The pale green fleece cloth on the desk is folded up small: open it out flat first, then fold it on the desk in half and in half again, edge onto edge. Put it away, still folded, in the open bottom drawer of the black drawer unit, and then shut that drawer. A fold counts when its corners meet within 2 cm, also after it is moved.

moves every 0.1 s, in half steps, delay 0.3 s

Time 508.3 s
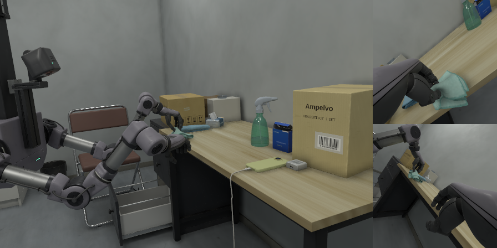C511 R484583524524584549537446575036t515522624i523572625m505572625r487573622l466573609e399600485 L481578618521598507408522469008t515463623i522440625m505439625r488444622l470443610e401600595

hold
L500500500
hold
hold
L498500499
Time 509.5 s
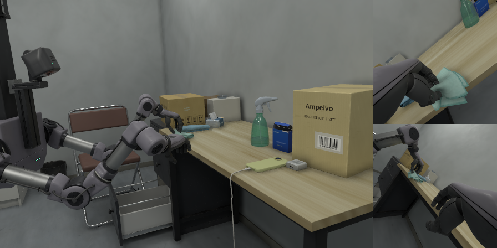C511 R484583524524584549537446575036t515522624i523572625m505572625r487573622l466573609e399600485 L480580618520598507407521470013t515466624i522438625m505437625r488439622l469439610e400601595

L496500498t500505500i500496500m500496500r500495500l499495500
L496500498t500499500i500499500m500499500r500499500l500499500
L496498498t500502499i500496500m500496500r500496500l499496500
L495496497t500505500i501494500m500494500r499494500l499494500
L495488497501500498500t500509500i501491500m500491500r499491500l498491500
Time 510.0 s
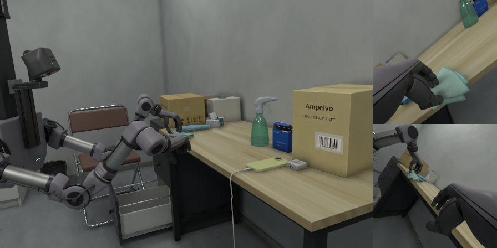C511 R484583524524584549537446575036t515522624i523572625m505572625r487573622l466573609e399600485 L479580617520598507407521470027t515476625i522434625m505433625r487433622l468432610e400602594

L495476497502500492500t500509500i501491500m500491500r499491500l498491500
L489462495503502488500
L484454492505504485500t500503500
L478462490507504477500
L471476486508504468500
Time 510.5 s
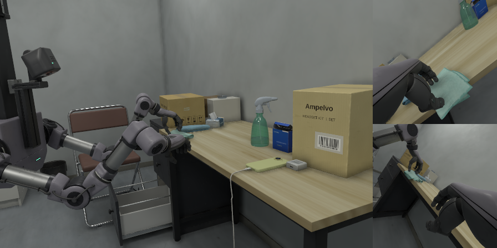C511 R484583524524584549537446575036t515522624i523572625m505572625r487573622l466573609e399600485 L477577616522597508408523470044t515483625i523424625m505423625r487423622l466423610e400602594

L464488483511506463500
L462492482510506465500
L467496485507504470500
L478498490506504478500
L489498495503502488500
